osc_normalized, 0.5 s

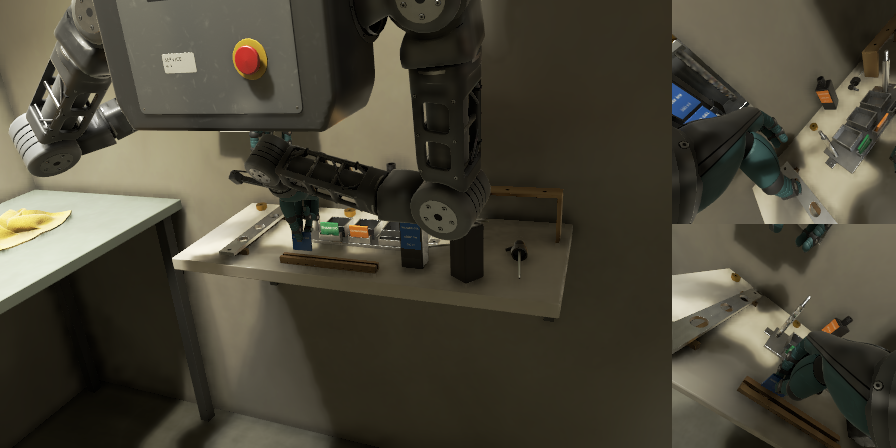R 291 121 64, 0 -1 -100, 100 2 0, 0, tips 16 42 124, 23 54 125, 6 55 125, -10 41 57. L 415 241 208, 1 1 -100, -94 33 0, 62, tips 15 -9 125, 23 -86 125, 6 -86 125, -10 -40 66. Base. Camera -695 -448 545, 83 41 -38, 40 -91 -10

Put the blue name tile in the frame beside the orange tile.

[0.356, -0.572, 0.168, -0.141, -0.001, -0.017, 1.00, -0.006, -0.003, 0.004, 0.001, 0.001, 0.000, 0.000, 0.000, 0.000, 0.000, 0.005, -0.007, 0.000, 0.000, 0.000, 0.000, 0.000, 0.000, -0.29, 0.000, 0.000, 0.000, 0.000, 0.000, 0.000, 0.000, 0.000, 0.000, 0.000, 0.000, 0.000, 0.000, 0.000, 0.000]
